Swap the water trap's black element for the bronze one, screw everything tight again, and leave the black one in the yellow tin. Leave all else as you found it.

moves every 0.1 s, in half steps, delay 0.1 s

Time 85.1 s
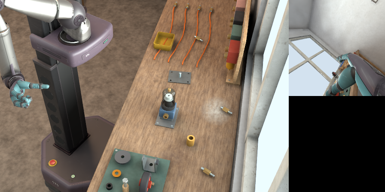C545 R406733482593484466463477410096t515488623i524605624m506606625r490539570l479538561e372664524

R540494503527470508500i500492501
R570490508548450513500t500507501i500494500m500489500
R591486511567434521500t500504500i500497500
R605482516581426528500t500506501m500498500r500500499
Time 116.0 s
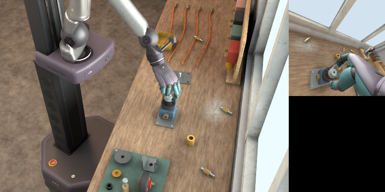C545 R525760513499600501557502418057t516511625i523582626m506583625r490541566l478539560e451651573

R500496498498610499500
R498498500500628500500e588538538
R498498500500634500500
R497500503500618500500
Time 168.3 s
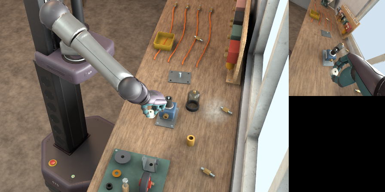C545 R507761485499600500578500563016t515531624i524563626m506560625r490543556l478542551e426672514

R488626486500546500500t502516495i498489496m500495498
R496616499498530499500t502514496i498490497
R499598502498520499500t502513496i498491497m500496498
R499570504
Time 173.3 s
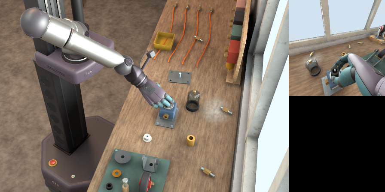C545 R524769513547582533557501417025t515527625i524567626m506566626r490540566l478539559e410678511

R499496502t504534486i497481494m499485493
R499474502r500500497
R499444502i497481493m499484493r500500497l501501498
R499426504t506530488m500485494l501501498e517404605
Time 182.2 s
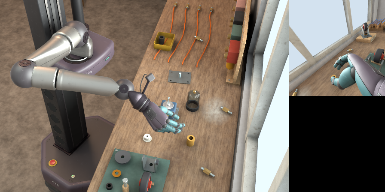C545 R534766475577559523528500404031t515524624i523570626m506570625r490540566l478539559e397727492

R500546502
hold
hold
hold
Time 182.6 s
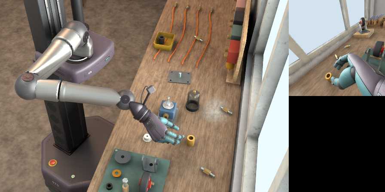C545 R534774474578559522527500404031t515524624i523570626m506570625r490540566l478539559e397733492

hold
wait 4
R516520506t500489500i500510499m500511500
R533542508
R548560513500498500500t500491500
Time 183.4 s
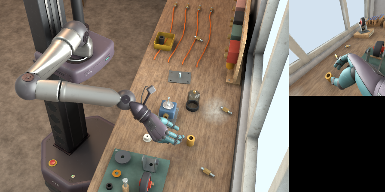C545 R534775475578559522527500404035t515522624i523572626m506572625r490540566l478539559e398734492

R553560514i500503500e553570491
R549552515
R543542514
R527526510
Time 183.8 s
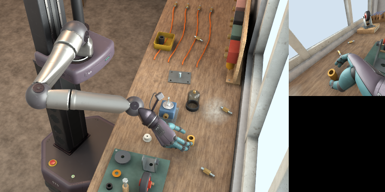C545 R544786477578559523528500404052t515513624i523580625m506580625r490540566l478539559e408747490

hold
hold
hold
Rt500507500i500494500m500494500
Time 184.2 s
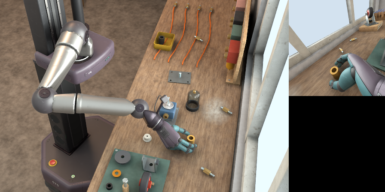C545 R547789478578559522527500404052t515513624i523580625m506580625r490540566l478539559e410748490

Rt500513500i500488500m500488500
Rt500513500i500488500m500488500
Rt500511500i500489500m500488500
Rt500508500i500496500m500495500
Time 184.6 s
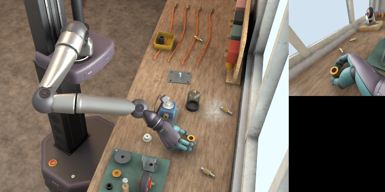C545 R547789478578559522527500404029t515525624i523569625m506569625r490540566l478539559e410748490

Rt500497500i500496500m500499500
Rt500506498m500496498r500500499
Rt502519494i499491498m499490496r500500497l501501498
Rt503532488i498487495m499485494
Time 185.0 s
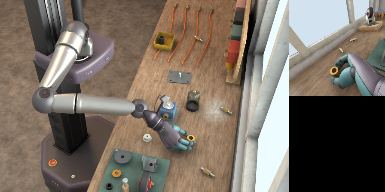C545 R547789478578559522527500404025t515526624i524565626m507566625r490540566l478539559e410748490

Rt504533486i498485494m499484493r500500497l501501497
R499494502t503533487i498484494m499483493r500500497
R499472502t503532487r500500497l500500498
R497442505t503531487r500500497l500500498
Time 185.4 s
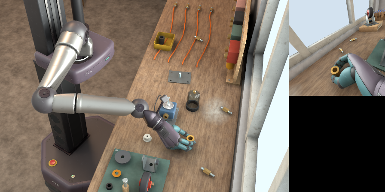C545 R546788478578559522527500404021t515529624i524564625m506566625r490540562l479540556e410748490

R491408515500496500500r500500497l500500498e488420495
R482390527500494500500t503529488i498485495l500501498
R470388546500488500500t503528489r500501497l500501498
R458396564500482500500t503527490i498486496m500484494l500501498e452398516
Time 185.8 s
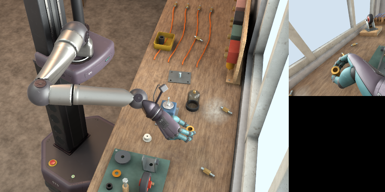C545 R545774480577559524529500404020t515530623i524564625m505566625r490540559l479540554e408737489

R448414581500478500500t502526490l500501498e444406524
R441428588500474500500i498487496r499501499e440412531
R439438595500474500500t502524491m501485493e437412538
R437442596500472500500t502523492i498488496m501486494r500501499e437408546
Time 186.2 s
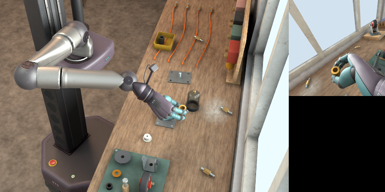C545 R535758496573559535543500410021t515529624i524564625m506566625r490542557l478542551e397717494

R437454596500474500500t502522492i498489496r500501499
R443470588500476500500t502521493m499487495
R460498563500482500500i498490497r500501499
R478522536
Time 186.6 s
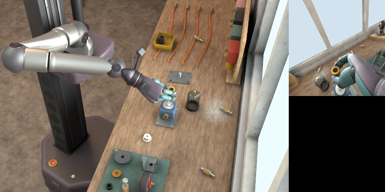C545 R526752510568559543554500416021t515529624i524564625m506566625r490542556l478542551e389707500

R491526515
R497516505502498500500
R499504502t502523492i498489496m500486494
hold
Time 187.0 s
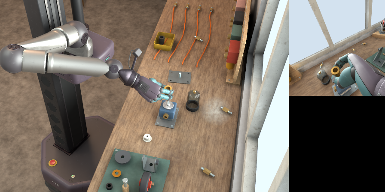C545 R524755513567559546557500418021t515529624i524564625m506566625r490543556l478542551e387708501

hold
Rt502525491i498488496
Rm499485494
R500500500t503526491
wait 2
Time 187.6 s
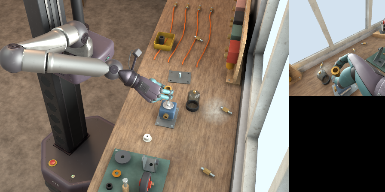C545 R524756512567559546557501418021t515529624i523564625m506565625r490543556l478542551e387708501

hold
R501504506493500512500t503525491
R506514507487500522500e538442505
R508532508485500522500e542462496
R506548507491500515500e531512482
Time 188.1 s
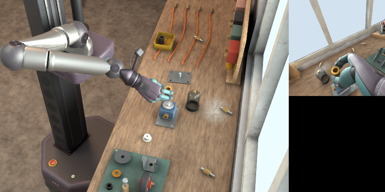C545 R525757513562565544557501418021t515529624i523563625m506565625r490543556l478542551e392702501

R500554502e515540478
R498548500e509550479
R499542502e502550481
R499536502e503546485
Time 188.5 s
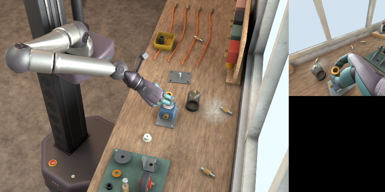C545 R525766513559569542557502418021t515529624i523564625m506565625r490543556l478542551e394709497

R499524502e500534490
Rt503524492
hold
hold
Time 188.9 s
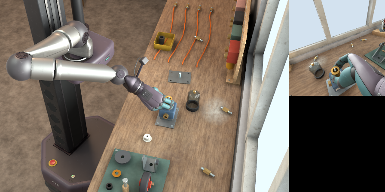C545 R525770513559569542557501418021t515529624i523564625m507566625r490543556l478542551e394714496

R499500502500500502500t502518494i499491497m499489495
Rt500506499i500497500m500496499
R499498502t500499500i500501500m500501500
R496494501500500500500t500497500i499503500m500503500
